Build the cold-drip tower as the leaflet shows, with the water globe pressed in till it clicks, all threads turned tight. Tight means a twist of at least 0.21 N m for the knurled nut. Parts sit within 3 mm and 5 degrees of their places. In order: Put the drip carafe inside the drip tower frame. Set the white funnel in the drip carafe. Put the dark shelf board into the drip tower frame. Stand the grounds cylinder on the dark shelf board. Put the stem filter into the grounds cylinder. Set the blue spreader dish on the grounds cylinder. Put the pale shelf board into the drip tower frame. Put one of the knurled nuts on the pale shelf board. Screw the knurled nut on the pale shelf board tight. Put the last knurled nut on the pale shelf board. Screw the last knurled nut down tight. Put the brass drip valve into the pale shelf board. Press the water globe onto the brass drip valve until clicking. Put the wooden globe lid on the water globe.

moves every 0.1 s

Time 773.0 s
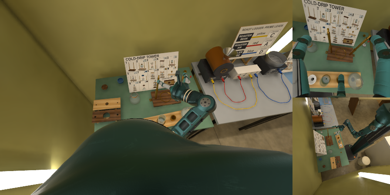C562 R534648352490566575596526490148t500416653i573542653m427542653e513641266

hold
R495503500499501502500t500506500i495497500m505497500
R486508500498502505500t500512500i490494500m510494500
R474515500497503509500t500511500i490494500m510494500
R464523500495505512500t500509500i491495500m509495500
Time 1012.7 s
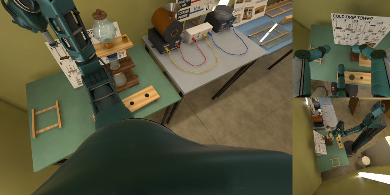C562 R409571357467584543594531512060t500462652i533519652m466519652e455591318

done
